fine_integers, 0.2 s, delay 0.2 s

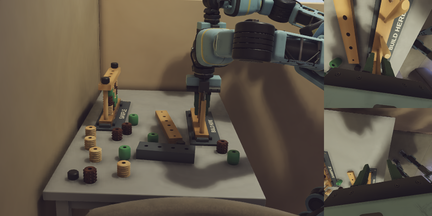R 606 -20 221, 0 1 -100, -65 -76 -1, 50. L 456 337 85, 0 1 -100, -86 -52 0, 22. Base. Camera -85 1475 504, 50 -81 -31, -85 -53 3
60551,-2028,22125,-29433,10793,-13,5038,45648,33659,8497,-27342,15407,74,2186,0,0,0

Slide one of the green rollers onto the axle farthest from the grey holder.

60551,-2028,22113,-29433,10794,-10,5038,45675,33635,11432,-27347,15409,64,2186,10,-18,3
